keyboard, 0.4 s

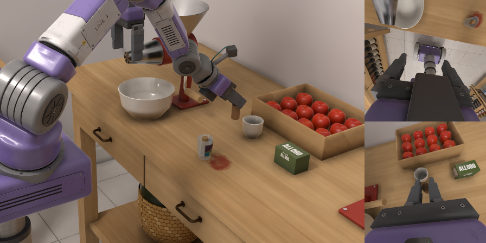R 168 680 1477, 64 67 37, 50 0 -87, 21. L -127 557 1504, 0 100 0, 55 0 -84, 94. Camera 819, 1 45 89, 100 -3 0

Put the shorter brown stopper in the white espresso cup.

R> d34 f2 w31 x1
